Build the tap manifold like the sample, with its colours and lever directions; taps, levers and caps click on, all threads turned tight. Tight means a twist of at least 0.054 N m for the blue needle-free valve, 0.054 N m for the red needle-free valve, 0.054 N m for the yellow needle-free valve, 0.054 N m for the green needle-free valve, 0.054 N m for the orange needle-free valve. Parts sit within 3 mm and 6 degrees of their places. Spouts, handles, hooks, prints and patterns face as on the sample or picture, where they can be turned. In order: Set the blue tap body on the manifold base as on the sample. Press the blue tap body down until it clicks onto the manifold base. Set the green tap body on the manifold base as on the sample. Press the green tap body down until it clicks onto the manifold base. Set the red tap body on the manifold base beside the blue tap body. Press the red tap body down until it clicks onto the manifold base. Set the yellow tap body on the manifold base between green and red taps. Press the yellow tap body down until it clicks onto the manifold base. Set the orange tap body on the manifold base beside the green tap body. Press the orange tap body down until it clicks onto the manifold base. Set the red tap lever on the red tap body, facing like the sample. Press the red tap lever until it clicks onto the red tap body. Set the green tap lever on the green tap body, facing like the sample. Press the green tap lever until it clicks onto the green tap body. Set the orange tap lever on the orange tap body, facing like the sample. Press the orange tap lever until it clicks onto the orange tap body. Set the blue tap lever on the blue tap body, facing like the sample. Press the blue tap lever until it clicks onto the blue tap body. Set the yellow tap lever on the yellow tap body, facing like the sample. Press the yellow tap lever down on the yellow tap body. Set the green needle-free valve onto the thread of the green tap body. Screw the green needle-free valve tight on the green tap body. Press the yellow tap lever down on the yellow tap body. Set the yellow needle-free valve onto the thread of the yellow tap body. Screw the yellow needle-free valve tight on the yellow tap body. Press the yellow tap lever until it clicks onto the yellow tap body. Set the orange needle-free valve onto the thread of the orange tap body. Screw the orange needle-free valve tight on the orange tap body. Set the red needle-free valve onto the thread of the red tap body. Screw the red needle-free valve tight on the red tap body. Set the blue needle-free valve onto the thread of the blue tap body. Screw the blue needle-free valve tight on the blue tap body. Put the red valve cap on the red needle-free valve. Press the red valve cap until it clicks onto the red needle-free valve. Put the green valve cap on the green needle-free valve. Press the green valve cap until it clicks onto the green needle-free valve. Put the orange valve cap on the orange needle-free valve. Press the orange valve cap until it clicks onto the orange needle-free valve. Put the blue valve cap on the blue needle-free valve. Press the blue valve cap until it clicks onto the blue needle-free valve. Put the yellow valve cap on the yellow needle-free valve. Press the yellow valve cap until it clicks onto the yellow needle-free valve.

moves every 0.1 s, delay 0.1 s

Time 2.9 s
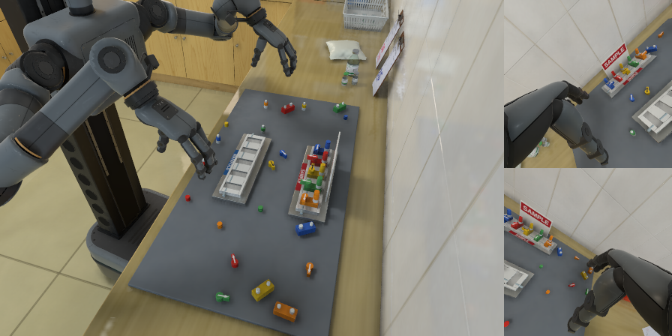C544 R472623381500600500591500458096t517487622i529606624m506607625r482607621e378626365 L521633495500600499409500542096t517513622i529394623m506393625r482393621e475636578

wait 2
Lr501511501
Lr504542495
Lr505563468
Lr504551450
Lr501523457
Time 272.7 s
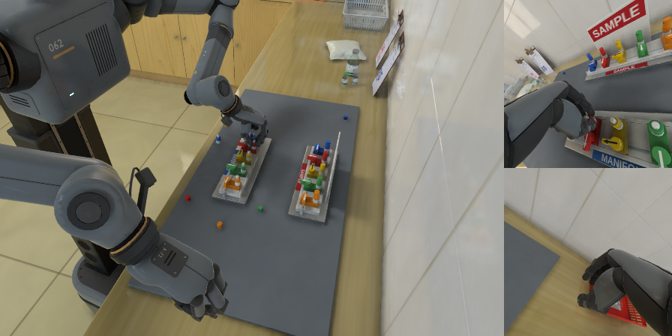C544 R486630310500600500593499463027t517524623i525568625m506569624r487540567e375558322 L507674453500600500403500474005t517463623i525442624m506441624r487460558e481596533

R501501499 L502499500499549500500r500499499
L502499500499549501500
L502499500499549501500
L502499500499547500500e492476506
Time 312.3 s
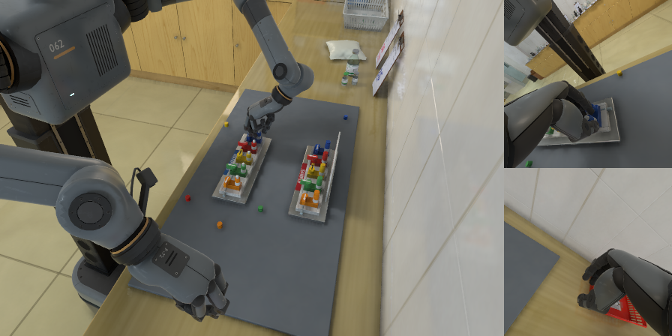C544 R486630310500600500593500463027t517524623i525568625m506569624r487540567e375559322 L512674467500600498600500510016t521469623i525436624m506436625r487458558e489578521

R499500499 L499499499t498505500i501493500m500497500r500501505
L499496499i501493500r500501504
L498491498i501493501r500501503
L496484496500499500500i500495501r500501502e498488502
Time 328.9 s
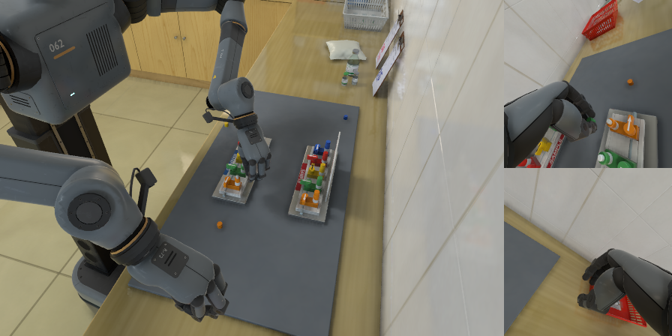C544 R486630309500600500593500463027t517524623i525568625m506569624r487540567e375559322 L505669416501600499452501588005t517467623i524445625m506446625r487460562e489590521

L487489530t501489497i500504498m500507496r500500497
L492494520
L496498510r500499498
L498500504t500493498i500503499m500505497
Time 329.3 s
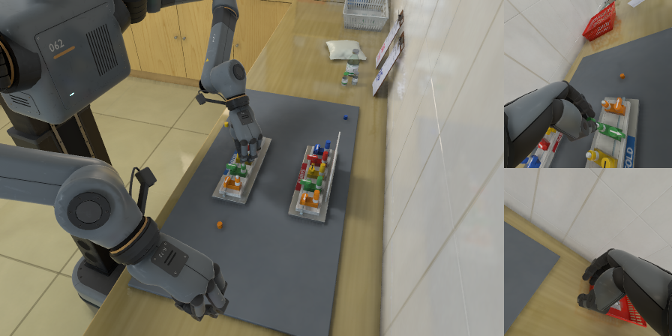C544 R486630310500600500593499464027t517524623i525568625m506569624r487540567e375559322 L500665427501600499452501588004t517467623i524445624m506446625r487460559e483584533

Lr500499499
L500500500r500499499
Lm500506498r500499499
L500501500
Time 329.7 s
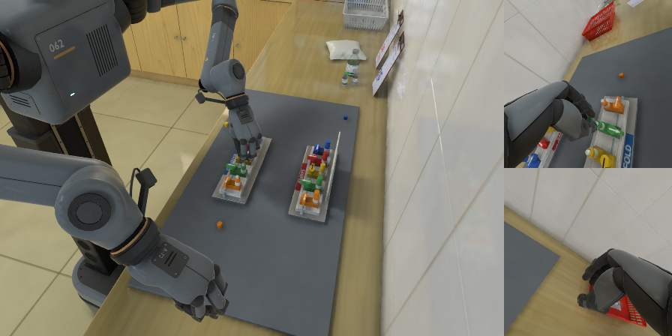C544 R486630309500600500593500463027t517524623i525568625m506569624r487540567e375559322 L500665428500600499452501588005t517467623i524445624m506446624r487458557e482584534

L500503499500501498500
L500506499
L500507500500500498500
L500507500
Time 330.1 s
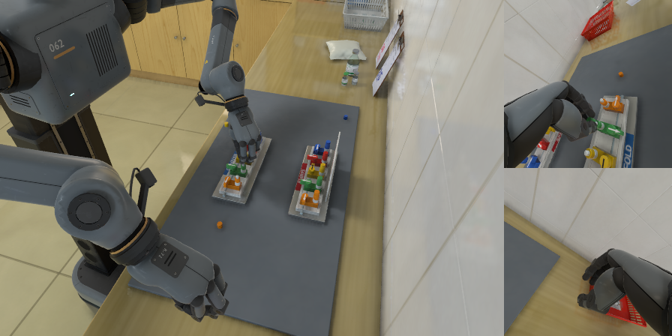C544 R486630309500600500593500463027t517524623i525568625m506569624r487540567e375559322 L500667427502600499453502588005t517467623i524445624m506446625r486458557e482585533

L500506500
L500505500
L500504500
L500503500
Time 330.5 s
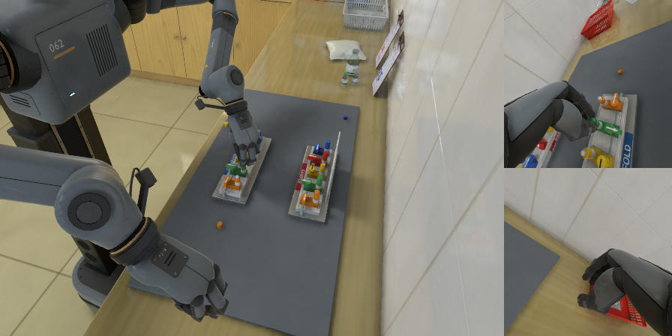C544 R486630309500600500593499463027t517524623i525568625m506569624r487540567e375559322 L500669427503600499453502588005t517467623i524445624m506446625r486458557e482587533

hold
hold
R501500500 Lt500496499i500501500m500503498
Lt500501500i500501500m500501500
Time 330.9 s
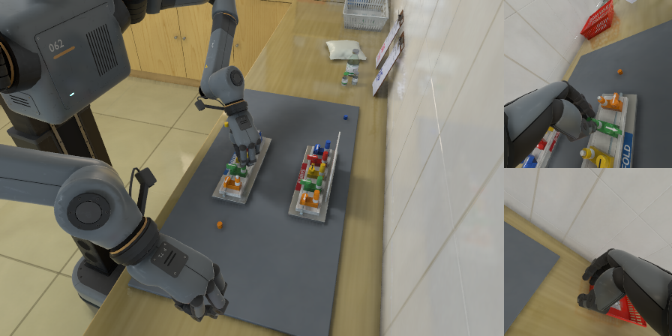C544 R486630309500600500593499463027t517524623i525568625m506569624r487540567e375559322 L500670427503600499453502588005t517467624i524445624m506446625r486458557e482588533

R500500500 L500501500i500499500m500499500
Lt500501500i500498500m500498500
Lt500502500i500497500m500497500
Lt500503500i500497500m500497500
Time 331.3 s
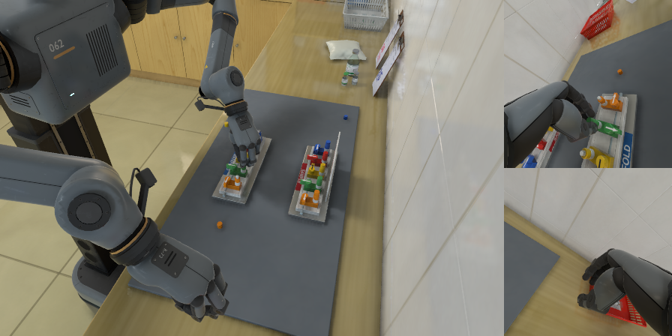C544 R486630309500600500593499463027t517524623i525568625m506569624r487540567e375559322 L500670427503600499453502588009t517469624i524443624m506444625r486458557e482588533

Li500497500m500497500
Lt500500499i500497500m500494500r500501504
Lt500498500i500497500r500501505
Lm500497500r500501505
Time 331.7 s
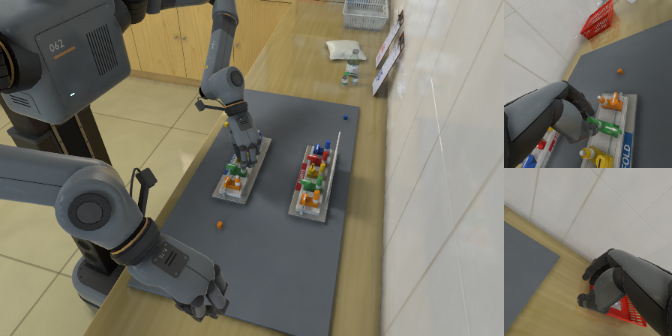C544 R486630309500600500593500463027t517524623i525568625m506569624r487540567e375559322 L500670427503600499453502588015t517471623i525440624m506439625r487458559e482588533

L500498500t500498500r500501505
L500495500r500501505
L501492501
L502491503500499501500
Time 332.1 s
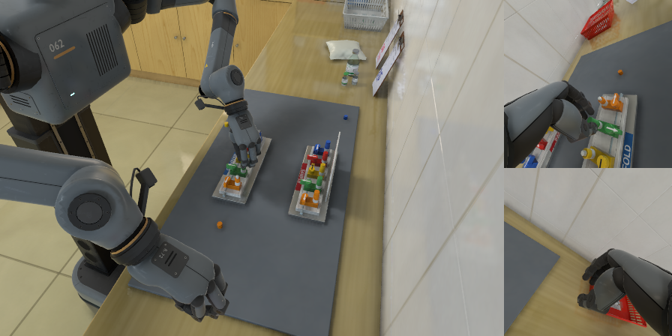C544 R486630309500600500593500463027t517524623i525568625m506569624r487540567e375559322 L500669427503600499453502588015t517469623i525438624m506437625r487460566e482587533

L503492504500499502500
L503495505500499502500
L502498505500499502500
hold
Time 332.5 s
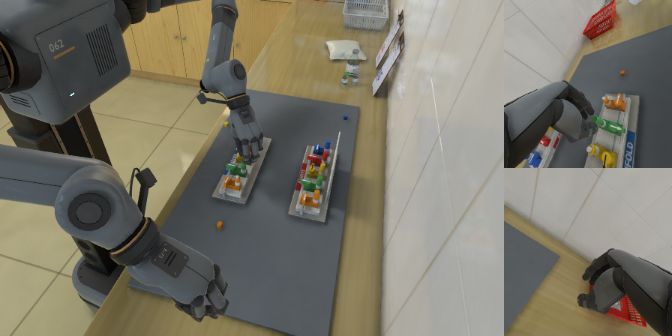C544 R486630309500600500593500463027t517524623i525568625m506569624r487540567e375559322 L501666429501600499451501587014t517469623i525438624m506437625r487460566e481584535

hold
hold
Lt499496500i500503500m500506499
hold
Lt500496500i500503500m500505500
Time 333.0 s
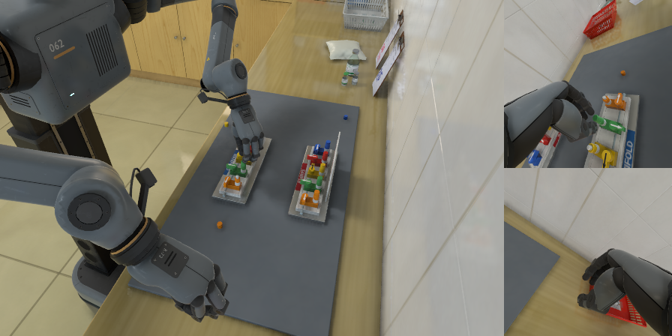C544 R486630309500600500593500463027t517524623i525568625m506569624r487540567e375559322 L501666429500600499451501587010t517467623i525440624m506441624r487460566e481584535

Lt500496500i500504500m500504500
Lt500496500m500504500
Lt500496500i500504500m500505500
Lt500496500i500504500
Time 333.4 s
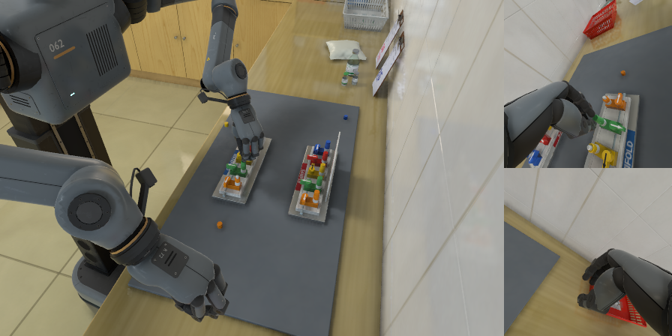C544 R486630309500600500593500463027t517524623i525568625m506569624r487540567e375559322 L501666429500600499451501587001t517462623i524444624m506446624r487460566e481584535

Lt500496500i500504500
Lt500499500i500501500
L500502500t501495498i500502499m500503498r500500499e502498498
L501505501t501491497i500504499m500505498r500500497
